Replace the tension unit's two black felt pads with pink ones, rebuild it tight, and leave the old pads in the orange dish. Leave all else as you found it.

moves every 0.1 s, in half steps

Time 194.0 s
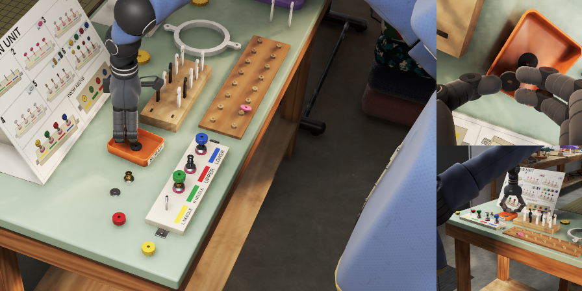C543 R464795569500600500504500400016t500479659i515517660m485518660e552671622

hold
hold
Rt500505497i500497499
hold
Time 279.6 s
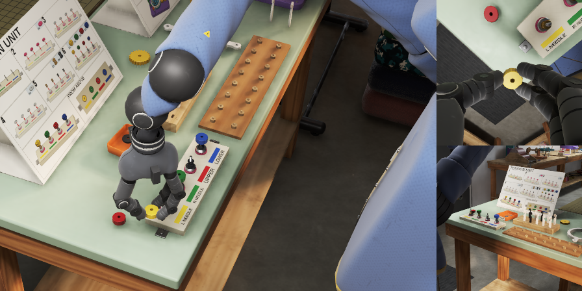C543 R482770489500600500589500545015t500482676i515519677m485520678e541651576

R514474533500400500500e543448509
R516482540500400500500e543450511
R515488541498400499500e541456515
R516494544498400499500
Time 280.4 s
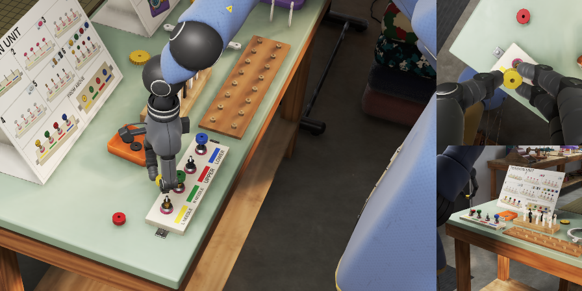C543 R488768506500600500473500596015t500482676i515519677m485520678e559633580

R514496539500410500500e535468498
R511498527501432498500
R507498511500468500500
R502500501500492500500
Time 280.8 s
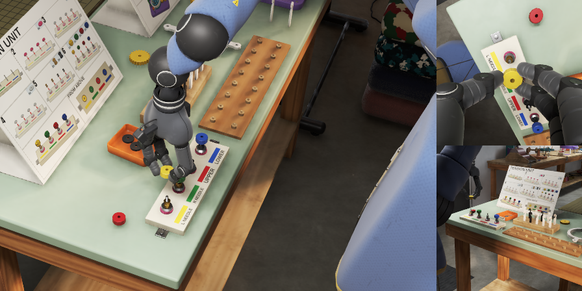C543 R490767512500600500431500573015t500482676i515519677m485520678e564628580

hold
hold
hold
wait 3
R499498496
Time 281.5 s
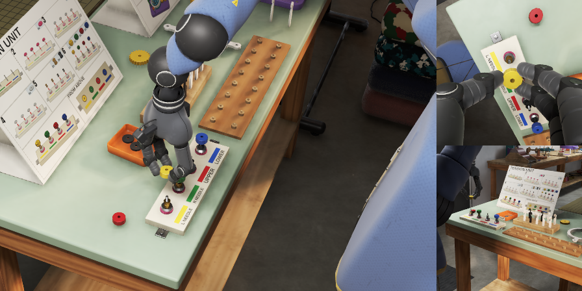C543 R490768512500600500432500573015t500482676i515519677m485520678e564628580

hold
hold
R501498498
Rm500492497
R501506496
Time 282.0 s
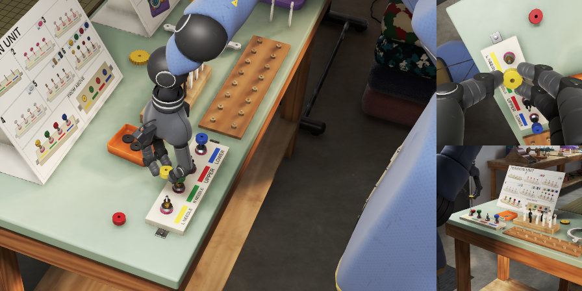C543 R490767512500600500432500573015t500482676i515519677m485520678e564628579

R502522494
R502540494
R502552494
R504548495
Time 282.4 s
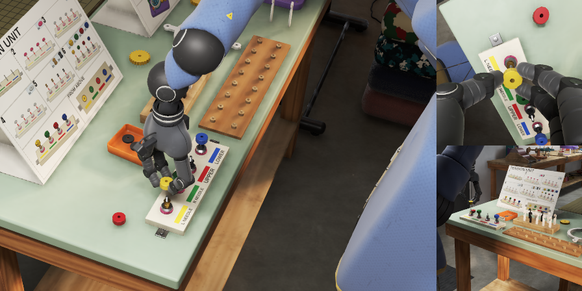C543 R490777511500600500431500573015t500482676i515519677m485519678e560632579

R503536497
R501520496
R501508498
hold
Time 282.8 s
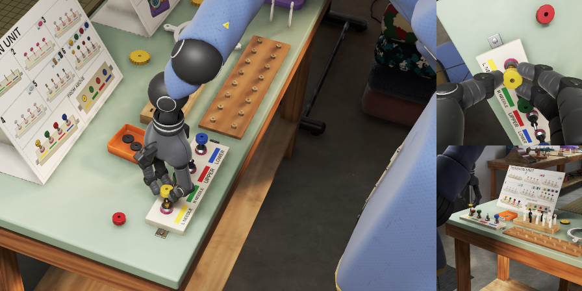C543 R490781511500600500432500573015t500482676i515519677m485519678e557635579

hold
hold
R501500498
R501504496
R501506496
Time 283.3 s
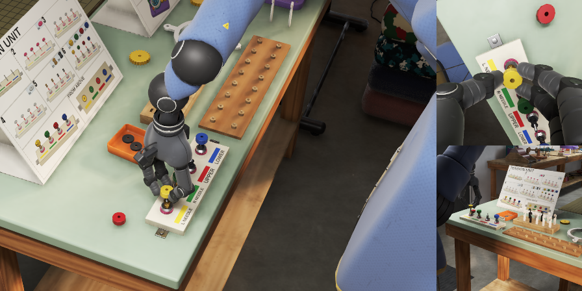C543 R490782511500600500432500573015t500482676i515519677m485519678e556635580

R501508498
R501508498
R501508496t500506498i500495499m500493498
R501508496
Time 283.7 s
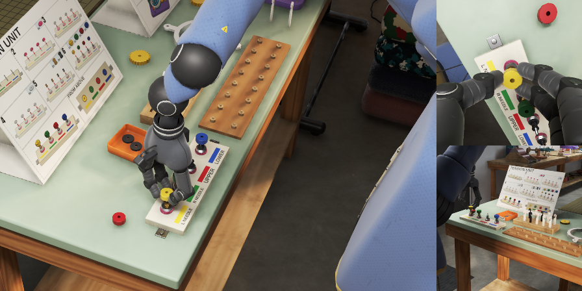C543 R490784511500600500432500573015t500482676i515519678m485519678e555636580

R501508498t500505498i500496499m500495498
hold
R501500496
R501500496t500507498m500494498
Rt500506498
Rt500507498i500496499
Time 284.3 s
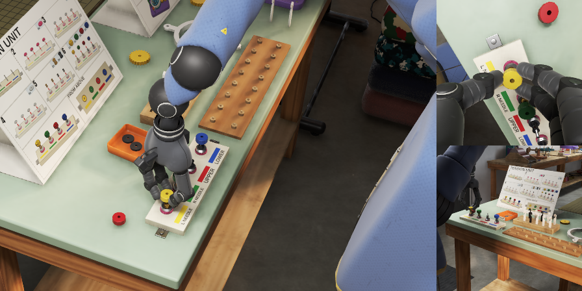C543 R490785511500600500432500573016t500481676i515519678m485519677e555637580

R499500496500522500500t500508497i500495498m500492497
R499500496500564500500e487520519
R497500497500594500500
R497500497500604500500
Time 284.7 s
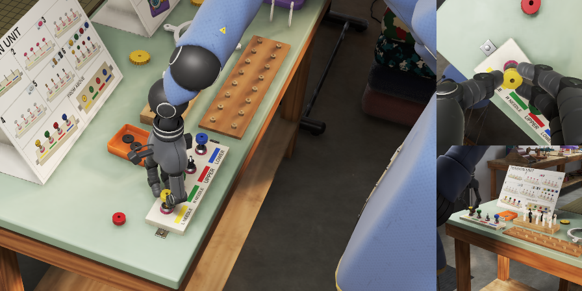C543 R490785511500600500465500594015t500482676i515519677m485519677e553640583

R496500499500606500500
R496500499500604500500e483536530
R498500499502606501500
R498500499502604501500
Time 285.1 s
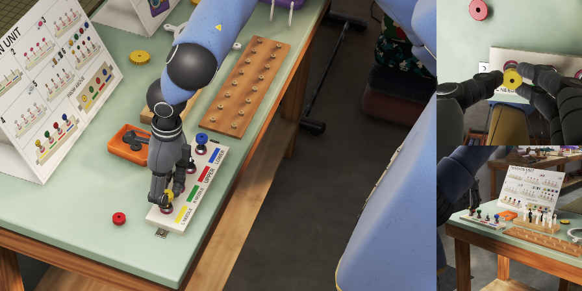C543 R489785511500600500531500595015t500482676i515519677m485519677e549647589

R498500499500602500500
R499500502500600500500e486536527
R499500502500598500500
R500498500502600501500
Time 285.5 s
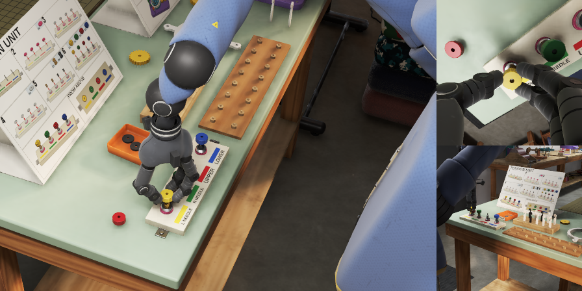C543 R489785512500600500592500540015t500481676i515519677m485519677e547655595

R502500501500600500500e486534521
R502500501500600500500
R502500501500600500500
R502500501501602498500
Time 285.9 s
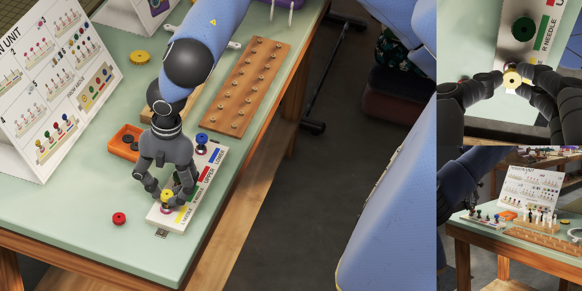C543 R489785512499600499595500469015t500481676i515519677m485519677e544662600

R504500501501602498500e488534515
R504500499502600501500
R504500499502600501500
R504500499500600500500e489532513
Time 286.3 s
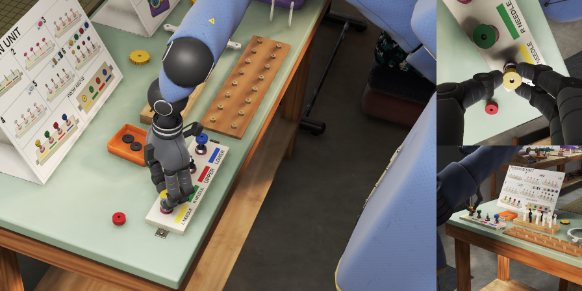C543 R489785513499600500549500413015t500481676i515519677m485519677e542668604

R505500498500600500500
R505498498500600500500
R505500498501600498500
R504500495501600498500e490528509
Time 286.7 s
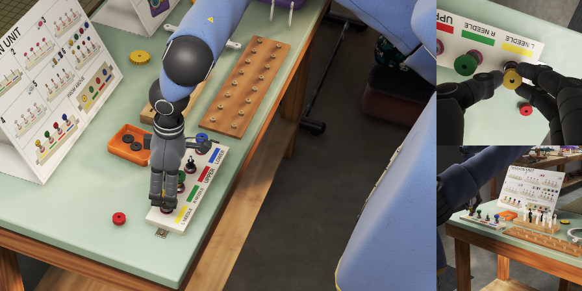C543 R490785513500600500477500403015t500481676i515519677m485519677e540675606

R504500495500596500500
R504500495500592500500e501492496
R504500495500592500500e505482493
R503500492502594501500
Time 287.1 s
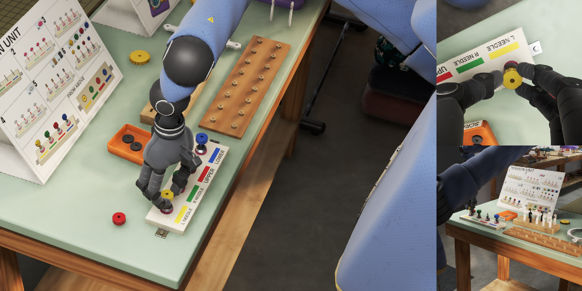C543 R491785513500600500420500440015t500482676i515519677m485519677e540674606

R502500494500596500500
R502500494500570500500
R501500496500530500500e497508501
R501500496500506500500
